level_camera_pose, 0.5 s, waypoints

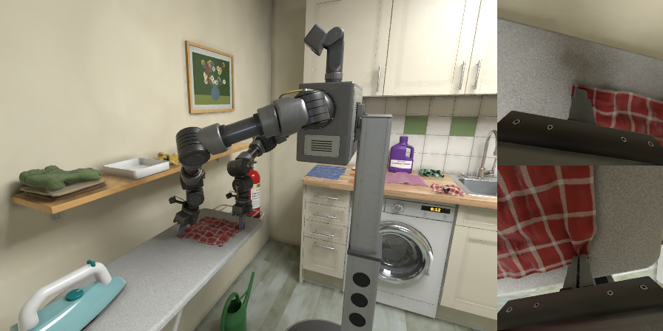R -35 559 1126, -3 100 2, 44 0 90, 2. L -300 549 1055, -38 91 18, 44 0 90, 0. Base. Camera 1451, 0 23 97, 100 1 0
R491640532497600502544500590002 L425637514462591518544500590000 B500500500

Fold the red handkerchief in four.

R491640532497600502544500590000 L432628512467593516544500590015
